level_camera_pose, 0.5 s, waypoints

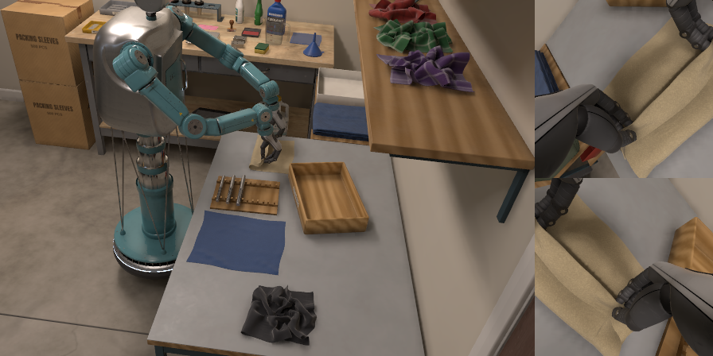R 60 1129 1661, -38 93 2, 92 38 -6, 0, tips 16 41 123, 21 54 124, 4 52 123. L 83 1128 1836, -37 92 7, -91 -38 18, 0, tips 16 -39 123, 21 -53 125, 4 -53 124. Base. Camera 1960, 4 59 80, 100 -6 0
R515782665462593502592538494000t500500500i500500500m500500500 L521782709463592507409462518000t500500500i500500500m500500500 B500500500

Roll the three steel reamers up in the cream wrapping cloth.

R519784665463593502593537494000t501509497i499492497m500499500 L525784709463593507409462518000t501487495i499508497m500504498
